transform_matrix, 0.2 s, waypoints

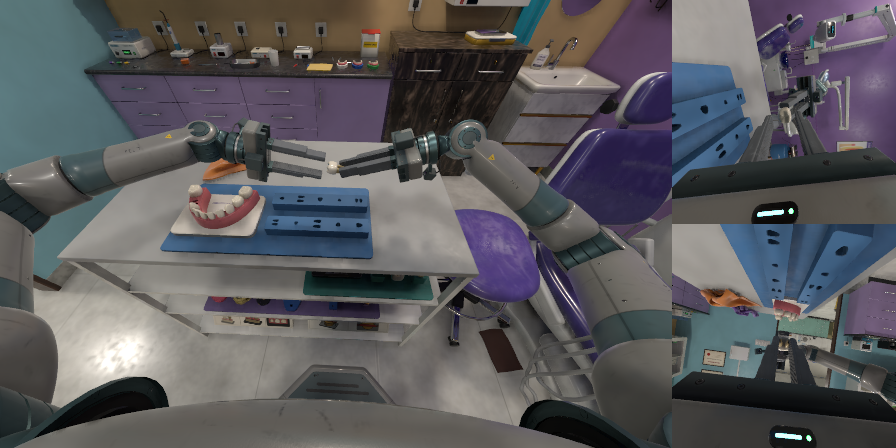R 579 3 180, 0 95 -31, -100 0 -1, 18. L 579 66 186, 0 -98 -21, 0 -21 98, 41. Base. Camera 132 4 512, 63 3 -77, 5 -100 0
right matrix: 0.008 -1.000 0.004 0.579 -0.306 0.001 0.952 0.003 -0.952 -0.009 -0.306 0.180; gripper: 0.018
left matrix: 1.000 -0.004 -0.001 0.579 -0.002 -0.210 -0.978 0.066 0.004 0.978 -0.210 0.186; gripper: 0.041
base: 0.000 0.000 0.000

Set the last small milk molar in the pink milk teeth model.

right matrix: 0.009 -1.000 0.004 0.578 -0.306 0.001 0.952 0.003 -0.952 -0.010 -0.306 0.181; gripper: 0.000
left matrix: 1.000 -0.014 -0.017 0.579 -0.020 -0.242 -0.970 0.045 0.009 0.970 -0.242 0.181
